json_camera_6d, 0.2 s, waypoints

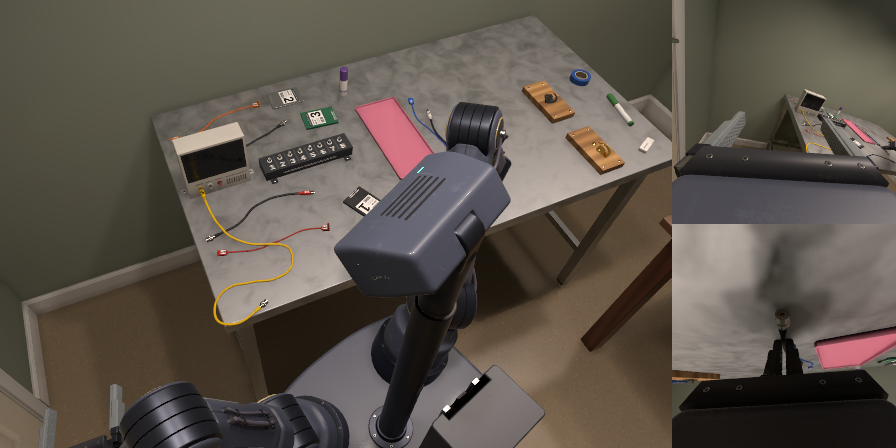R 351 -154 1541, -10 -10 99, -99 8 -9, 5. L -414 297 906, -23 -75 62, 93 -36 -8, 110. Base. Camera 1165, 3 -59 -81
{"right": {"position": [0.351, -0.154, 1.541], "rotation": [0.068, 0.992, 0.109, -0.993, 0.079, -0.093], "gripper": 0.005}, "left": {"position": [-0.414, 0.297, 0.906], "rotation": [-0.280, -0.562, -0.778, 0.931, -0.356, -0.078], "gripper": 0.110}, "base": [0.000, 0.000, 0.000]}

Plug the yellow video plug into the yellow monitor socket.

{"right": {"position": [0.351, -0.154, 1.542], "rotation": [0.069, 0.992, 0.109, -0.992, 0.079, -0.094], "gripper": 0.025}, "left": {"position": [-0.414, 0.297, 0.906], "rotation": [-0.280, -0.561, -0.779, 0.931, -0.356, -0.078], "gripper": 0.110}, "base": [0.000, 0.000, 0.000]}
